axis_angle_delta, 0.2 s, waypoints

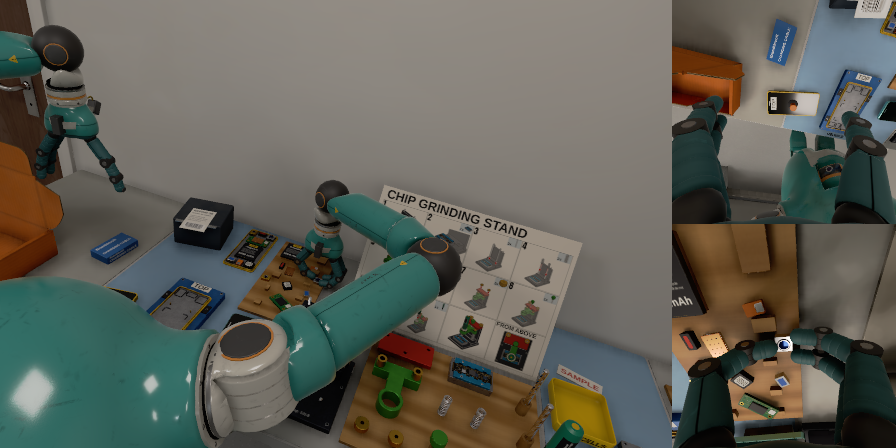R 556 -261 12, 0 0 -100, -20 -98 0, 12, tips 0 -15 130, 12 14 131, -12 14 131. L 436 213 242, 0 0 -100, 0 -100 0, 126, tips 0 75 145, 12 -74 147, -12 -74 147. Base. Camera -237 -314 687, 84 4 -54, 14 -98 16

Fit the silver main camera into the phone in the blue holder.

right position: 0.0 0.0 0.7; gripper: 0.0; thumb: 0.0 0.5 -0.2; index: 0.0 -0.4 -0.2; middle: 0.0 -0.4 -0.2
left position: 0.0 0.0 0.0
